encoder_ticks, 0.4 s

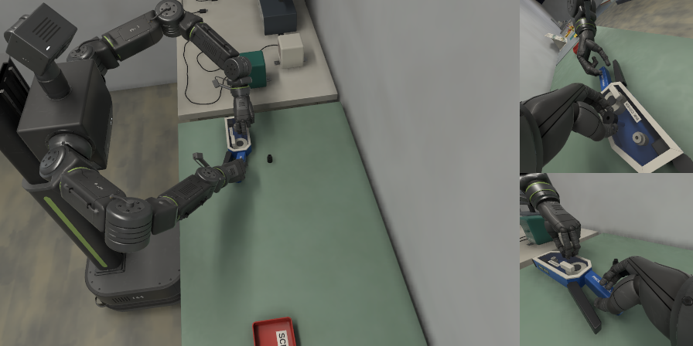R joints -66 128 41 119 -165 9 -50, 484 -99 45, -10 63 -77, 97 22 6, 22, tips 13 22 105, 20 56 105, 5 57 105, -9 33 56, -18 33 50. L joints 100 32 -111 87 128 -49 -52, 527 51 54, 0 2 -100, 0 100 2, 17, tips 13 -24 104, 20 -54 105, 5 -54 105, -8 -34 52, -17 -33 47. Torso joints 608. Base. Camera 538 -912 1080, 2 60 -80, 99 -12 -6
1291,3506,2510,3404,171,2148,1484,22,13,22,105,20,56,105,5,57,105,-9,33,56,-18,33,50,3183,2411,788,3035,3502,1487,1457,17,13,-24,104,20,-54,105,5,-54,105,-8,-34,52,-17,-33,47,608,0,0,2048

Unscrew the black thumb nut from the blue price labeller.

1290,3510,2508,3401,173,2146,1485,22,13,22,105,20,56,105,5,57,106,-9,34,56,-18,33,50,3489,2260,375,3244,3173,1930,2390,3,14,-37,100,19,-47,103,5,-47,102,-8,-34,49,-17,-33,44,607,0,0,2048
